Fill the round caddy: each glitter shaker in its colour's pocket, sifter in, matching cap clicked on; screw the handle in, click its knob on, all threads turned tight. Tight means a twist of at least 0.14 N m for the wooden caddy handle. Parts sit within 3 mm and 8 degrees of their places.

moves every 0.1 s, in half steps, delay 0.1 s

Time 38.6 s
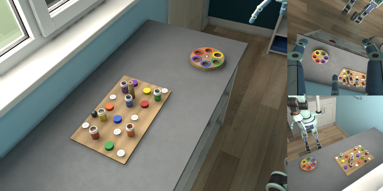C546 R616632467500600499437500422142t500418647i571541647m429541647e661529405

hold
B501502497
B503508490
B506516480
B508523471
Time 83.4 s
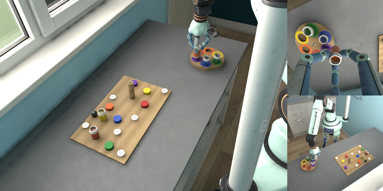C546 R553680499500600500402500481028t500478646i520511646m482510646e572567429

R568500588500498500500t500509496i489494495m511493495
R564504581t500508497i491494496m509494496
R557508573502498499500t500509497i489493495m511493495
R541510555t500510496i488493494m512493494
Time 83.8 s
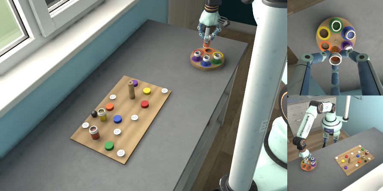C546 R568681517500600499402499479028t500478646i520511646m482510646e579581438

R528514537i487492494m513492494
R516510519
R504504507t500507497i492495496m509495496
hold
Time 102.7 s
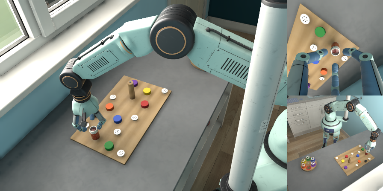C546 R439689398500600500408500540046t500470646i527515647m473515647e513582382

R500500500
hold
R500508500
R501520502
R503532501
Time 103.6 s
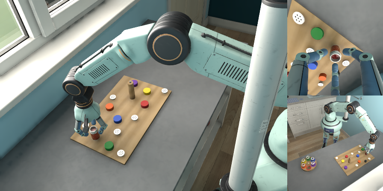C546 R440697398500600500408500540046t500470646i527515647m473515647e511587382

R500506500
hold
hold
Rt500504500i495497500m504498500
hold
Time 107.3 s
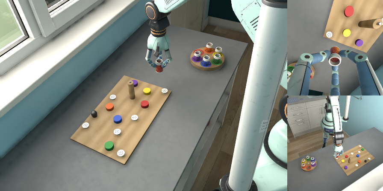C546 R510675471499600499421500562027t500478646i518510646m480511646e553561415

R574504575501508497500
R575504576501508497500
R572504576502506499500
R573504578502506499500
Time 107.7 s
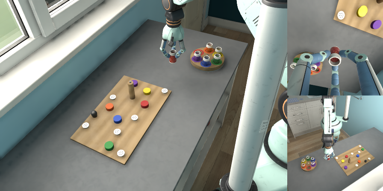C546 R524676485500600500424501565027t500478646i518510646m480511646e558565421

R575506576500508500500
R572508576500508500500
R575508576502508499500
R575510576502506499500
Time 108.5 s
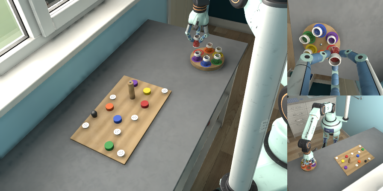C546 R555680517500600499431501573027t500478646i518510646m480511646e573584438

R520516523501502502500
R509510511
R504504502502502499500
hold
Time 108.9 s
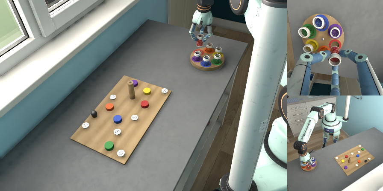C546 R559683522500600500432500574027t500478646i518510646m480511646e576592441

hold
R498510501
R498524501
R499538498
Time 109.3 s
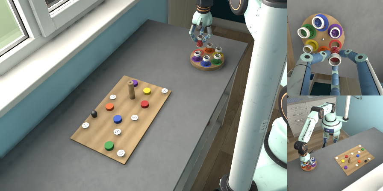C546 R559685522500600500433500574027t500478646i518510646m480511646e576592441

R499544498503500501500
R498542501
R498538501
R500532500
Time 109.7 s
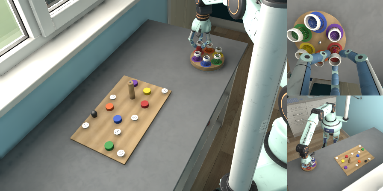C546 R559695521500600501433499574027t500478646i518510646m480511646e575597443

R500524500
R500516500
R500510500
hold
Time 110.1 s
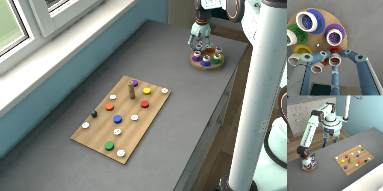C546 R559699521500600501433499574027t500478646i518510646m480511646e575600443

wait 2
Rt500505498i494496497m507496497
Rt500499500i499500500m501500500
R500502500t500498500i502501500m498501500
Rt500496500i503502500m497502500
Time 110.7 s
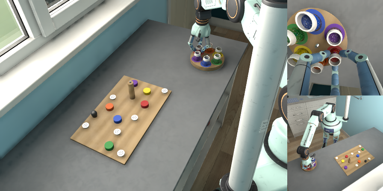C546 R559699521500600501433499574029t500477646i518510646m479512646e575600443

hold
Rt500498500
Ri503502500
Ri503502500
R500492500t500499500
R500476500t500499501
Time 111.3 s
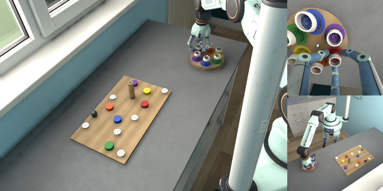C546 R559699521500600501433499574037t500474646i522513646m477513646e575600443

R495460491500494500500
R485448479500486500500
R469448460499480498500
R456464440499476498500
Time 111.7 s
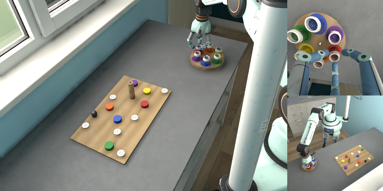C546 R557690518500600502428499569038t500473647i524514646m477513646e574588440

R446486425497472499500
R443502420498472501500
R441510419498472501500
R440516417499470498500
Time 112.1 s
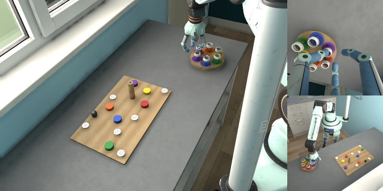C546 R545687502500600501415499553038t500473647i524514646m477513646e567575432

R441518419499470498500
R442518421498472501500
R442518421498472501500
R442520418498470501500
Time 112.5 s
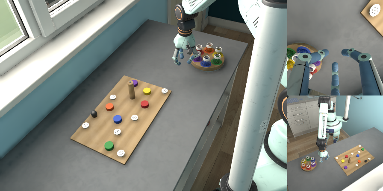C546 R532691484500600501406500533038t500473647i524514646m477513646e560569425

R441518419498470501500
R442518421499472498500
R449518428499476498500
R455516436498478501500
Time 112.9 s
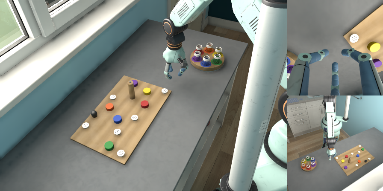C546 R521695469500600501401500514038t500473647i524514646m477513646e554567421

R464510451498482501500
R475506466498488501500
R486504480500494500500
R495502491500496500500
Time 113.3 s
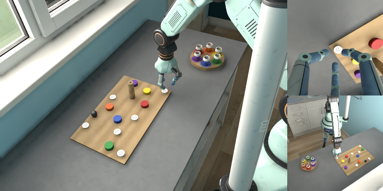C546 R513697458500600500400500500038t500473647i524514646m477513646e549566417

hold
R501500502
hold
R498506501
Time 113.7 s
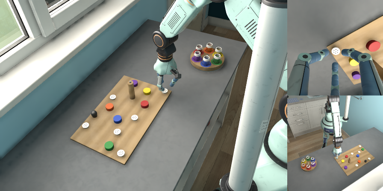C546 R512697457500600500400500499038t500473647i524514646m477513646e548566416

R496518500
R496530500500502500500
R498536501
R501532502
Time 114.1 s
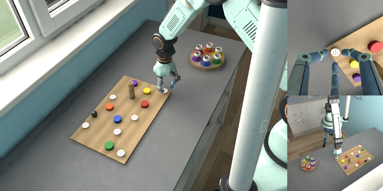C546 R512701457500600500400500499038t500473647i524514646m477513646e547569418

R500526500
R500514500
hold
hold
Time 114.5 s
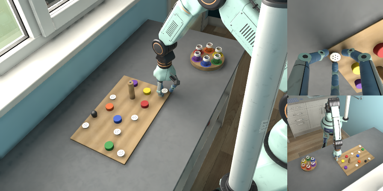C546 R512707457500600500400500500038t500473647i524514646m477513646e546573419

Rt500505500i496498500m504498500
hold
Rt500505500
Rt500505500i496498500m504498500
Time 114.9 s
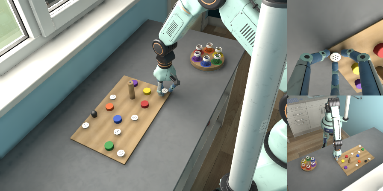C546 R512707457500600500400500500031t500477647i521512646m479512646e546573419

Rt500505500i496498500m504498500
Rt500505500i496498500
Rt500501500i499499500m500499500
Rt500504498i495497498m504497498
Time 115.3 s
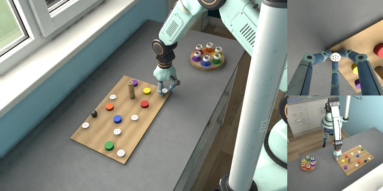C546 R512706457500600500400500500026t500481647i519511647m482511647e546573419

R500500500i494496497m506497497
R501488502t500506497i493496497m507496497
R504472507t500505498
R524464530500496500500m506497498
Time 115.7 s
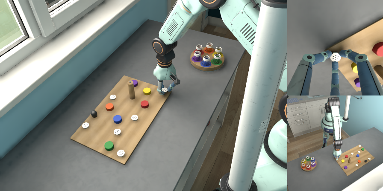C546 R512705457500600500400500500024t500481646i518511646m482510646e546572419

R548462553500492500500
R560464571500492500500
R564466578500492500500
R567468579499492498500
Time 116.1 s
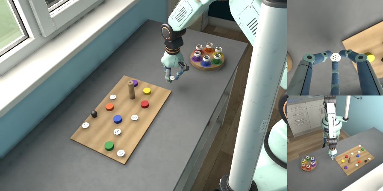C546 R524696472500600500400500493024t500481646i518511646m482510646e556568422

R568470581499490498500
R569472582500490500500
R568474581502490499500
R568476581502490499500
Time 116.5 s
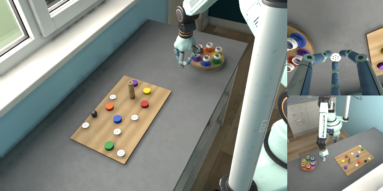C546 R537690487500600499401500487024t500481646i518511646m482510646e563570427

R567480579502492499500
R560486571502492499500
R553494562500494500500
R537504543500496500500
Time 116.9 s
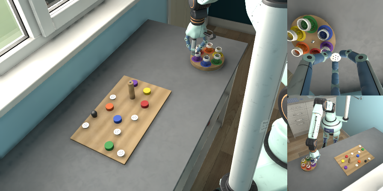C546 R551686503500600500402500480024t500481646i518511646m482510646e571575433

R521510525502496499500
R509508511
hold
hold
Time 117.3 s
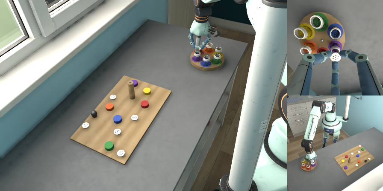C546 R555688508500600500402500478024t500481646i518511646m482510646e573580436

hold
R499502498
R500508500
R500512500
R500512500501500502500
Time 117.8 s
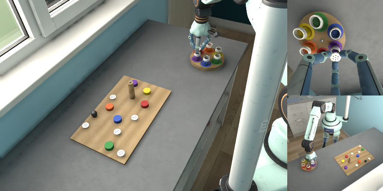C546 R555689508500600500402500478024t500481646i518511646m482510646e573580436

R500510500
R503510501501500502500
R503512501
R500512500
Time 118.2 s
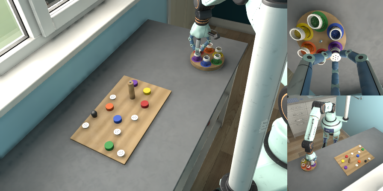C546 R555691508499600501402499478024t500481646i518511646m482510646e574581437

R500510500
R500508500
R500508500
R500508500
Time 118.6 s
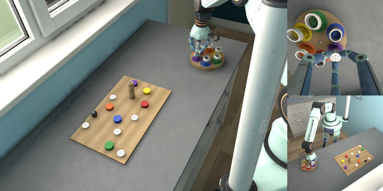C546 R555693508499600501402499478024t500481646i518511646m482510646e573582437

R500506500
hold
hold
Rt500502500i497498499m504499499
Rt500501500i499500500m501500500
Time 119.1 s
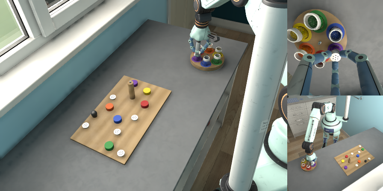C546 R555694508499600501402499478024t500481646i518511646m482510646e573583438

Rt500498500i502501500m498501500
Rt500496500i504502500m496502500
Rt500492500i506503500m494503500
Rt500493500m494503500
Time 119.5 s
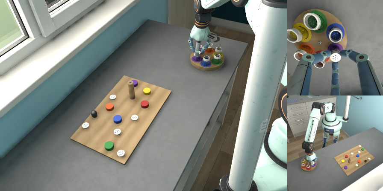C546 R555694508499600501402499478030t500478647i520512647m480512647e573583438

Ri503501500m497502500
hold
R500492500
R499478498
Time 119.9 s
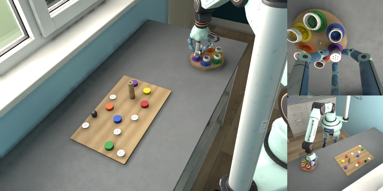C546 R555694508499600501402499478040t500472647i524514647m476514647e573583438

R487466487500502500500
R467466464498508501500
R448476440498514501500
R434488423500516500500
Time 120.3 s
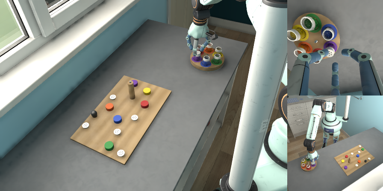C546 R551688503498600501402499482040t500472647i524514647m476514647e572577435

R427498415499518498500
R426504418497518499500
R426508418498518501500
R429510419498516501500
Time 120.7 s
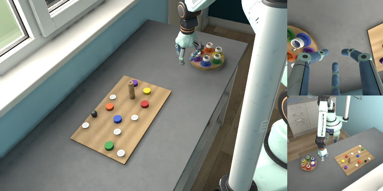C546 R535687485499600501400499496040t500472647i524514647m476514647e564568426

R427510415498516501500
R427512415498518501500
R429514419498518501500
R429514419498518501500
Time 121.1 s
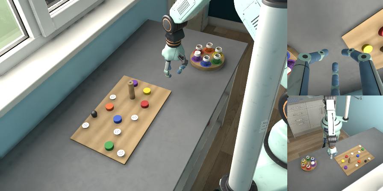C546 R519690467499600501400499509040t500472647i524514647m476514647e556564419

R428514417498516501500
R427514415498516501500
R428514417498518501500
R431512418498518501500
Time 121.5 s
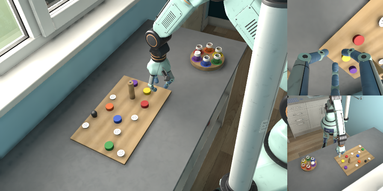C546 R503693448500600501402500522040t500472647i524514647m476514647e546563412

R428512417498518501500
R427514415498518501500
R432514419500516500500
R441512431500514500500
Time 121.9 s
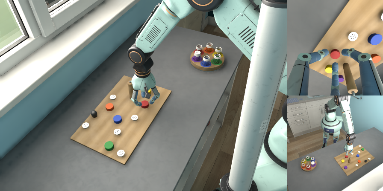C546 R488696430500600500406500535040t500472647i524514647m476514647e536565404

R450510443498512501500
R465506460498508501500
R480502477498504501500
R492502491
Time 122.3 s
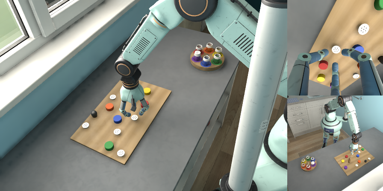C546 R478698420500600500409500542040t500472647i524514647m476514647e529567398

hold
hold
R503512501
R503524501
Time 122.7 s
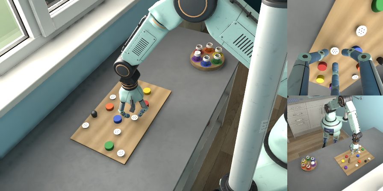C546 R478698419500600500409500542040t500472647i524514647m476514647e529568397

R501532502
R499534503
R501530502
R500520500
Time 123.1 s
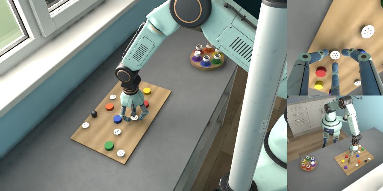C546 R478705419500600500409500542040t500472647i524514647m476514647e526572399

hold
hold
Rt500505500i496498500m504497500
hold
R500502500t500505500i496498500m504497500
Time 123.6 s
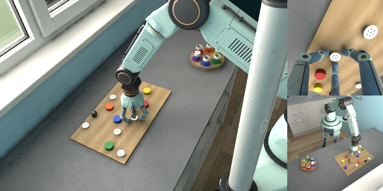C546 R478707419500600500409500542036t500474647i523513647m477513647e526574399

Rt500505500i495497500m504497500
Rt500505500m504498500
Rt500505500i495497500m504498500
Ri499500500m501500500
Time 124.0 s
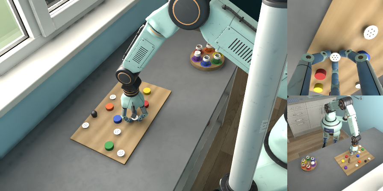C546 R478706419500600500409500542026t500480647i518510647m482510647e526574399

Rt500503499i495497498m505498498
R500500500t500504498i493497497m507496497
R501488502
R506472506t500504498m506497497
R530466527500504500500
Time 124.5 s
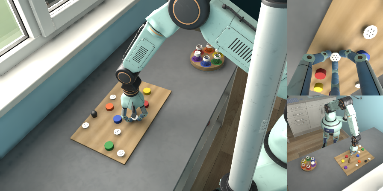C546 R478706419500600500409500542024t500480647i518510647m482510647e526573399

R553470550500508500500
R571478565500510500500
R577484571500510500500
R581486575500510500500
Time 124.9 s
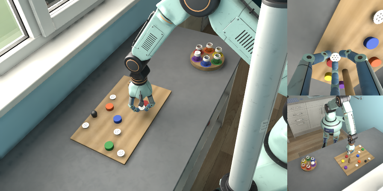C546 R488699428500600500412500547024t500480647i518510647m482510646e534567403

R581488575502510499500
R579488574502510499500
R580488573501512497500
R580488573499512498500
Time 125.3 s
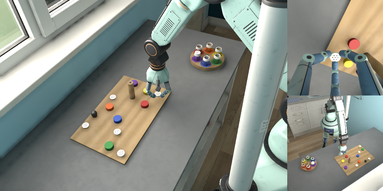C546 R506696445499600500415499553024t500480647i518510647m482510646e545563411

R580488573500510500500
R583488574502510499500
R580488573502510499500
R580488573502510499500
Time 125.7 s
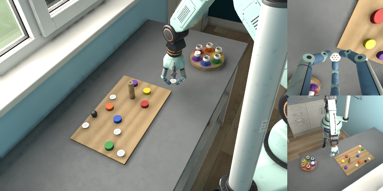C546 R526693463499600500421500561024t500480647i518510647m482510646e558562419

R580488573501510497500
R580488573499512498500
R580488573500512500500
R579488572502510499500
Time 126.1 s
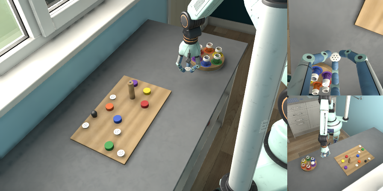C546 R541691477500600499425500567024t500480647i518510647m482510646e565564424

R579488572502510499500
R570490563502510499500
R557492554502508499500
R544492539
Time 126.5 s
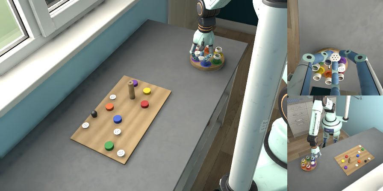C546 R558689492499600500431500572024t500480647i518510647m482510646e574567429

R529496525499504498500
R513498513
hold
R500500500502500499500
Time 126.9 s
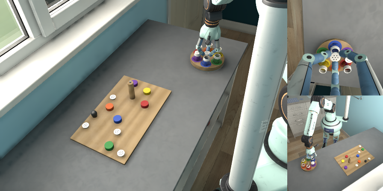C546 R564688498500600499433500574024t500480647i518510647m482510646e578570432

hold
hold
hold
R500506500
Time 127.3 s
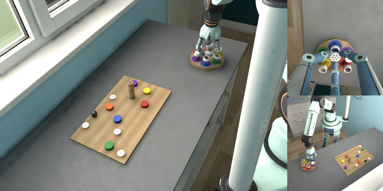C546 R564688498500600500433500574024t500480647i518510647m482510646e578570432

R502510499499500503500
R501512497
R499512498
R499512498
